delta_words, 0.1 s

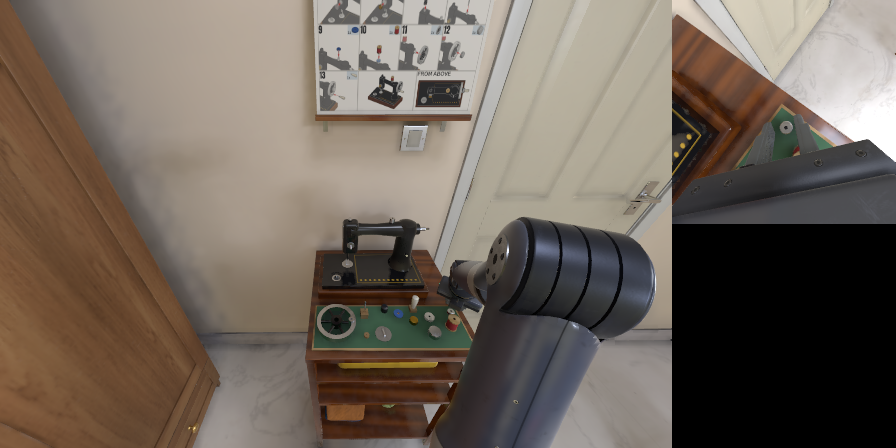R 376 586 465, 27 90 35, 80 0 -60, 30. Base. Head 0 32. Camera 644, 0 53 85, 100 0 0

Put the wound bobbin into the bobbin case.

R down 11 tipaway 0
